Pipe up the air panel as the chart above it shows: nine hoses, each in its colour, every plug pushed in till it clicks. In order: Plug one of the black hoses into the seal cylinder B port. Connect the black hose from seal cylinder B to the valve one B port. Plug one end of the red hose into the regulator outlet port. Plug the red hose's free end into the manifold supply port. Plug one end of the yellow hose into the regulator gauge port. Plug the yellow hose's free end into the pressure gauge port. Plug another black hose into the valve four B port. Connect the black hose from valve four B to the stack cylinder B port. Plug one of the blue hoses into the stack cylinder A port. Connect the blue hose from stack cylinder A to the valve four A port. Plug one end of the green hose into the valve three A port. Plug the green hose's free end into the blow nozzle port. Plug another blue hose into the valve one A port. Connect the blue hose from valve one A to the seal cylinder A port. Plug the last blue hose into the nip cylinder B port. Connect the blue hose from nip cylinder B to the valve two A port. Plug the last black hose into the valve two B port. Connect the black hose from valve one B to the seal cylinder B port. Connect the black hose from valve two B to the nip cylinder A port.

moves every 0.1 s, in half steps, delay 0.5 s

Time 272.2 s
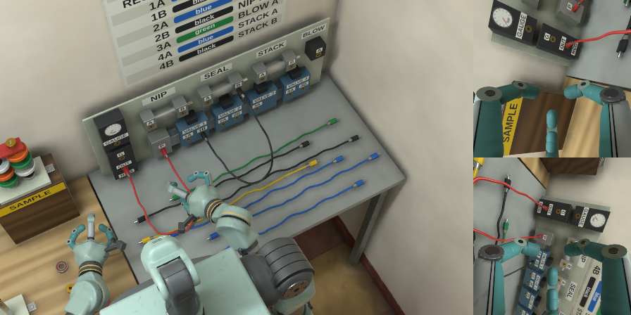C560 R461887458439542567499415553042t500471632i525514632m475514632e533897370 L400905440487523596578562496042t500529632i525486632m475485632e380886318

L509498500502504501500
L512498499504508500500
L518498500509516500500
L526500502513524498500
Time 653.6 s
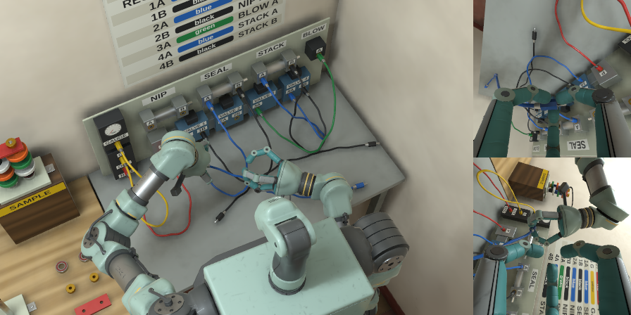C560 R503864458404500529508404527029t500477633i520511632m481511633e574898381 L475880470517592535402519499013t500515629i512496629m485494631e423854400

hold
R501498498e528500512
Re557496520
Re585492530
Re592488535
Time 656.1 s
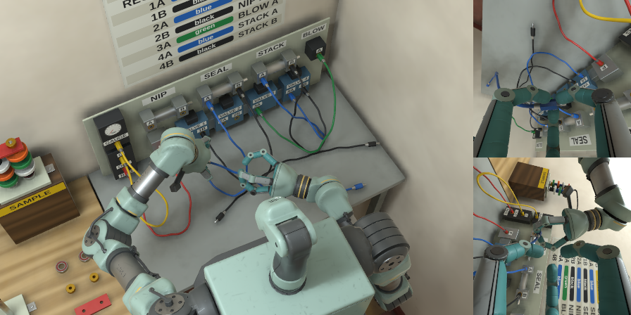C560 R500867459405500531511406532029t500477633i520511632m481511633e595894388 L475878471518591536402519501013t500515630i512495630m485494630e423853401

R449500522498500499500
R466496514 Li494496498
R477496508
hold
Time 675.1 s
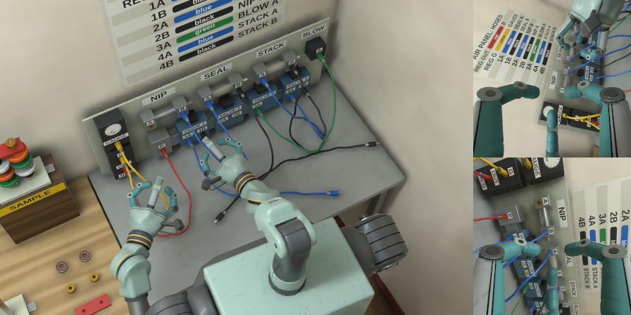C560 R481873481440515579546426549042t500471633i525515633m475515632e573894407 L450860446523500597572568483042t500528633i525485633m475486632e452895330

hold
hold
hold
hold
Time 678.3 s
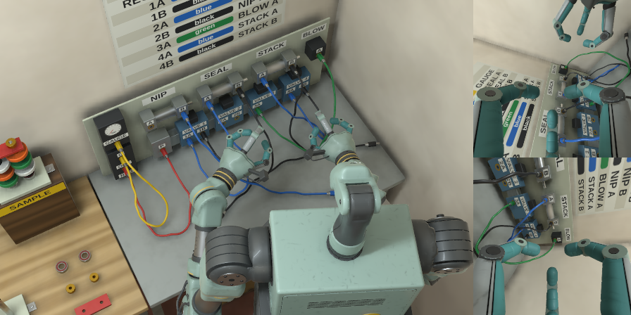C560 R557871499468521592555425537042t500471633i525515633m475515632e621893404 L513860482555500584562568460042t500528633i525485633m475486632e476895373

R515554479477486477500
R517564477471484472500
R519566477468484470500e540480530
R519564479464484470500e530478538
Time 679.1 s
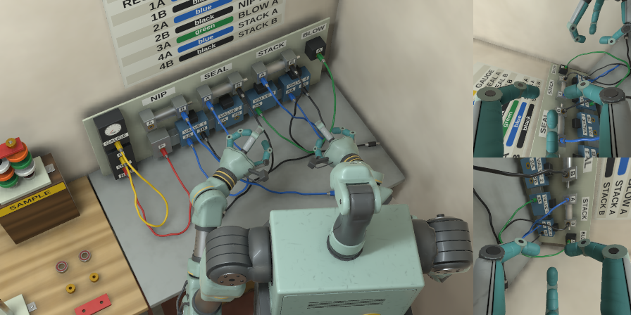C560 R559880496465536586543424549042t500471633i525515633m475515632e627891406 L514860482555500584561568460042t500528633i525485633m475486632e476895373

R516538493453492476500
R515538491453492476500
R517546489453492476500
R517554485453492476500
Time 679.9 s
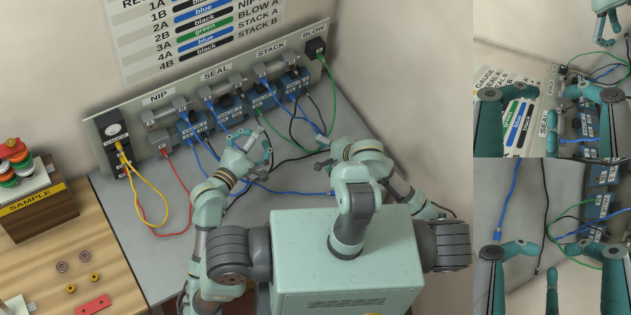C560 R565900491473581552513450586042t500471633i525515633m475515632e629884421 L514860482555500584561568460042t500528633i525485633m475486632e476895373

R521582473461498478500
R519572477467498480500
R515552481475498485500
R511536485483498489500
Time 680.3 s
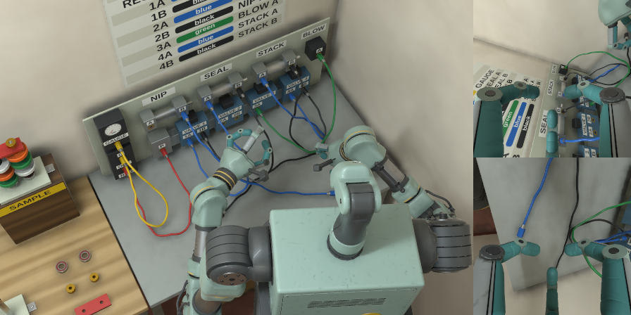C560 R568911488484595528504473596042t500471633i525515633m475515632e626881427 L514860482555500584561568460042t500528633i525485633m475486632e476895372

R507520490
R502508494494500498500
hold
hold
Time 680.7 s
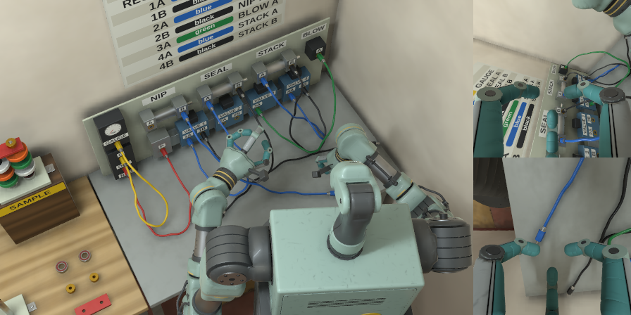C560 R572925484496600507501493600042t500471633i525515633m475515632e623880430 L514860482555500584561568460042t500528633i525485633m475486632e476895372

hold
R500508498502498500500 Lt500496500i496502500m504501500
R500518496502496500500 Lt500495500i496503500m504502500
R500536492502492500500 Li496503500m504502500
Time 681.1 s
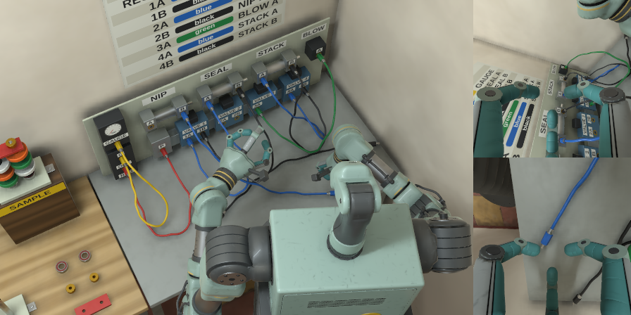C560 R573929482500600500500500600042t500471633i525515633m475515632e621880431 L514860482555500584561568460042t500528633i525485633m475486632e476895372

R501546490500490500500 Lt500501500i499501499m501501500
R501546490 Lt500498498i495503497m505503497
R500540494500494500500 Lt500501500i498501500m501501500
R500528496 Lt500497498i494503497m505503497
R500520498t500505500i496498500m503498500 Lt500499501i501499502m499500502
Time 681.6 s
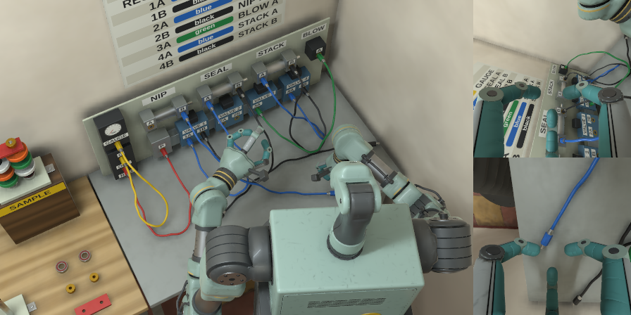C560 R573929482500600500500500600042t500471633i525515633m475515632e621880431 L514860482555500584561568460038t500527633i524486633m476486632e476895372

R498510496t500512500i490494500m510494500 Lt500497499i497502499m503502499
Rt500512500i490494500m510494500 Lt500501501i502499502m498499502
R500500492t500510500i490494500m510494500 Lt500500501i502499501m499499501
R500500492t500508500i491495500m509495500
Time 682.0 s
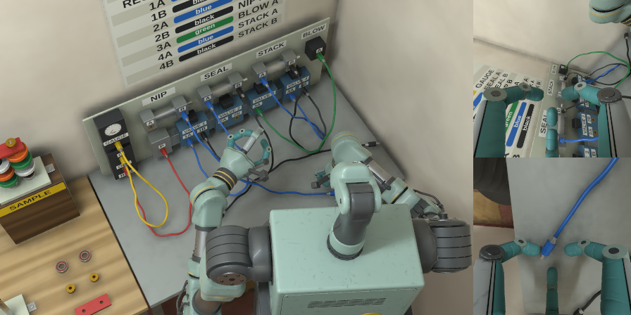C560 R573936481500600500495500600042t500471633i525515633m475515632e620882429 L514860482555500584561568460030t500524632i520489631m480489631e476895372

R503500490t500498498i497497497m503498497
R503502488t500501495i493494493m505496494
Rt500504493i490492490m508494491
R500500492i492493493m506496495
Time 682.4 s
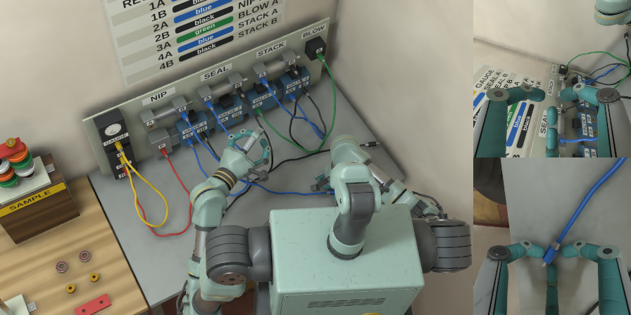C560 R573940481500600500494500600025t500481633i518511633m482511633e620882428 L514860482555500584561568460026t500522631i517490631m482490631e476895372

Rt500509496i493493496m506496497
Rt500507498i496494499m503497500
Rt500506498i498495499m501497500
hold
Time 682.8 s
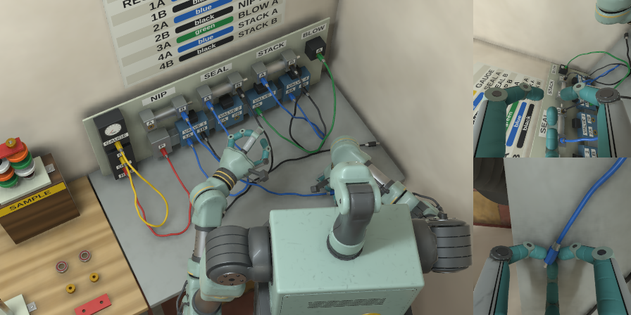C560 R573940480500600500494500600017t500482632i514509632m488507631e620883427 L513860482555500584561568460029t500523633i520489632m481489632e476895372

R502498498t500507496i496493496m503495497
R502492498
R502484498i496492496
R502466496
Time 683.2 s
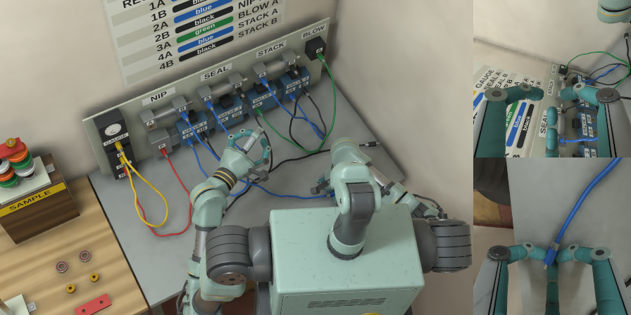C560 R573940479500600500494500600013t500482631i511508630m490507630e620883427 L514860482555500584561568460029t500523633i520489632m481489632e476895372

R500446496
R494424502504496502500m502495498
R485410511506490504500e501482528
R469398524508480508500e492476540
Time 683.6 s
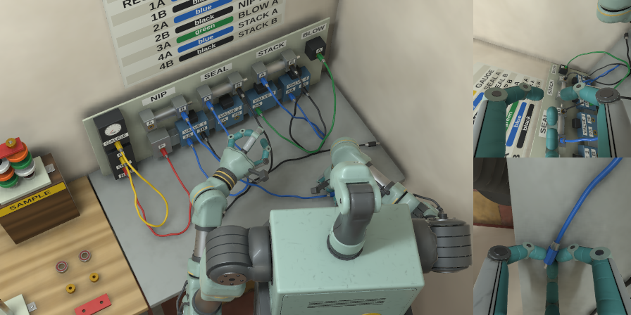C560 R573940479500600500494500600013t500482631i511508631m490506630e620883427 L514860482555500584561568460029t500523633i520489632m481489632e476895372

R454392538511470513500t500508495i497492496
R439388549515462515500 L502498498
R433386557517456517500 L506498496
R429386558517454517500 L514500495
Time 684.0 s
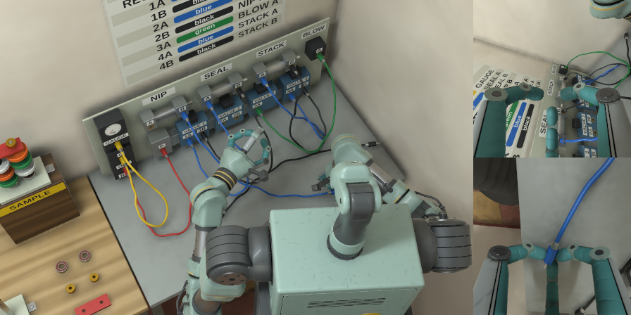C560 R573934479500600501494499600013t500482631i511507631m490506630e622882428 L514860482555500584561568460029t500523633i520489632m481489632e476895372

R427384560519454517500e455452560 L522500491500502500500
R429384560519454519500i497492496m501495498e449452555 L531502490
R429384560519454519500e445450553 L537502490500504500500
R431388558517456519500e447448551 L539504490
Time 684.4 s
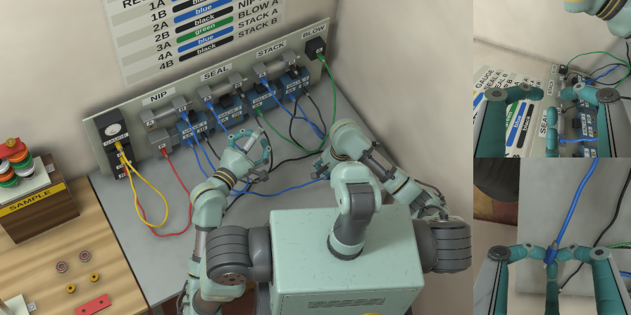C560 R566917484494600506481493598013t500482632i511507631m490506630e620877435 L514860482555500584561568460029t500523633i520489632m481489632e476896373

R433394555517458517500e445446547 L537504490500504498500
R443408547515464515500m500494498 L533504490
R456426536513472511500 L524500491
R471450523510482509500 L516500493500502500500
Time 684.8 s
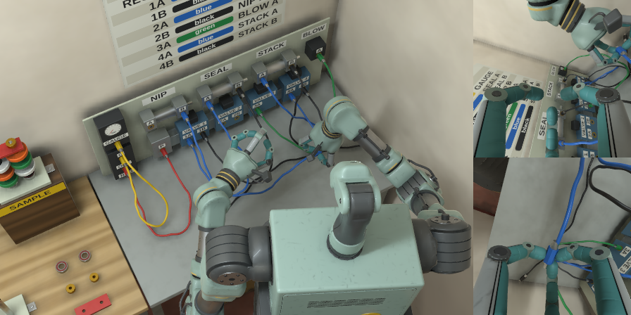C560 R554899494482598513458481589013t500482632i511507631m490506630e614870445 L516860482555500583561568459029t500523633i520489632m481489632e478896372

hold
R494488502502496502500t500509494i497491495m501494498
L502498498
R502496498m501493498
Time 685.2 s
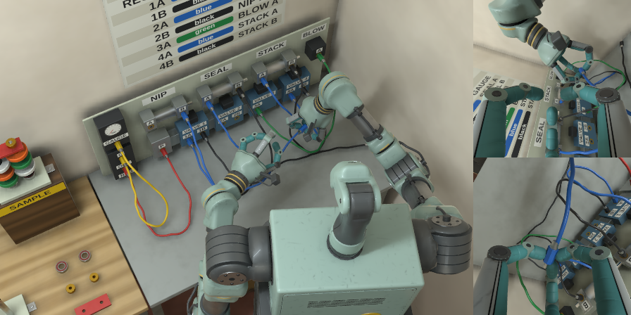C560 R543883504469594516441468574013t500482632i511507631m489506630e606861453 L522862480557500582561567458029t500523633i520489632m481489632e483897371

hold
hold
hold
L502496498
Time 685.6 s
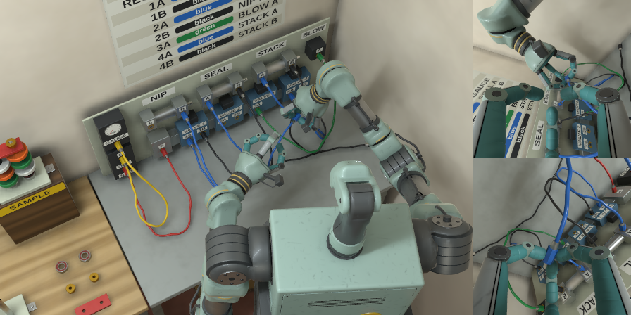C560 R539877507465592517436463568013t500482632i511506631m489505630e603858455 L524862480557500582561567458029t500523633i520489632m481489632e484897371

L504496498
hold
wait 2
R502498498
hold
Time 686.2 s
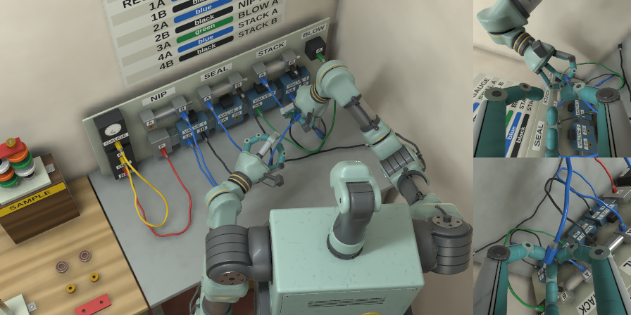C560 R539877507465592517436464568013t500481632i511506630m489505630e603858455 L524862480557500582561567457029t500523633i520489632m481489632e484897371

L502500498
L506508506500500502500
R502496496 L511522517500502504500
L518538537500504506500
L525552551500504508500
L533554564500504506500e515502553
L539548566e525502557
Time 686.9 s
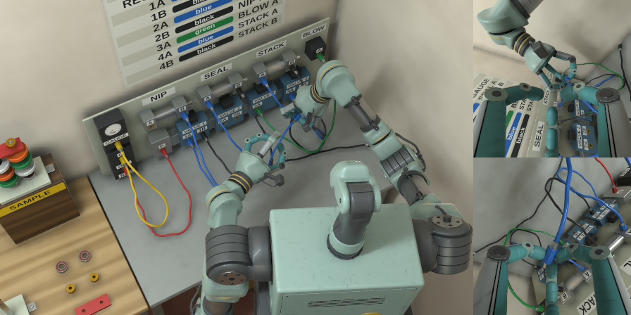C560 R539877507465592517436464568013t500481632i511506630m489505630e603858455 L524862480558500582561567457029t500523633i520489632m481489632e484897371

Rt500510493i497492496 L543532564500502502500e535502560
L543518558e537498560
L539508550
L534502540
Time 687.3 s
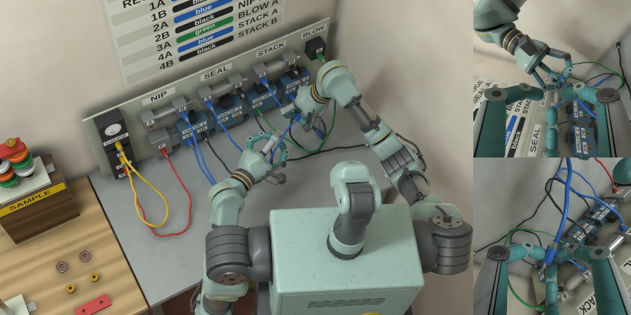C560 R539877507465592517436464568013t500481632i511506630m489505630e603858455 L527867485559501581558569457029t500523633i520489632m481489632e484897374

L525498527
L515498519
L508498508
hold
